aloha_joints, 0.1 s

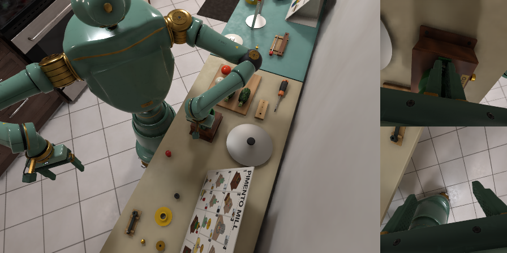R joints 125 80 -105 130 -125 108 23, 392 -350 238, 24 -3 -97, -14 -99 0, 90. L joints 82 43 -87 121 -142 122 -14, 376 190 91, -8 15 -99, -76 -65 -3, 8. Torso joints 341. Base. Camera 746 4 940, -41 14 -90, 42 91 -5
[1.426, 0.754, -1.521, 2.105, -2.487, 2.129, -0.249, 0.07, 2.178, 1.398, -1.833, 2.274, -2.174, 1.892, 0.401, 0.82, 0.341, 0.000, 0.000, 0.000]

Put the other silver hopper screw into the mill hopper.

[1.411, 0.756, -1.528, 2.101, -2.496, 2.115, -0.246, 0.05, 2.178, 1.397, -1.833, 2.275, -2.174, 1.892, 0.402, 0.82, 0.341, 0.000, 0.000, 0.000]
